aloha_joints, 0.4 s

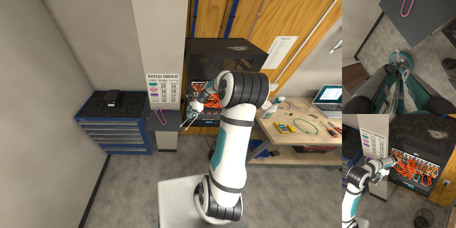R joints 16 27 100 25 66 77, 563 -42 1185, -7 43 -90, -30 -87 -39, 2, tips 0 -7 149, 8 -2 151, 6 8 152, -5 9 152, -8 -2 151. Torso joints 866. Base. Camera 23 174 1813, 68 -10 -73, -15 -99 0
[0.281, 0.475, 1.753, 0.442, 1.157, 1.343, 0.01, 0.000, -0.007, 0.149, 0.008, -0.002, 0.151, 0.006, 0.008, 0.152, -0.005, 0.009, 0.152, -0.008, -0.002, 0.151, 0.866, 0.000, 0.000, 0.000]

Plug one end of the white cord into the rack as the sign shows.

[0.664, 0.291, 2.002, 0.906, 1.237, 1.091, 0.42, 0.000, 0.030, 0.117, -0.044, 0.015, 0.101, -0.028, -0.038, 0.099, 0.028, -0.038, 0.099, 0.045, 0.013, 0.100, 0.866, 0.000, 0.000, 0.000]
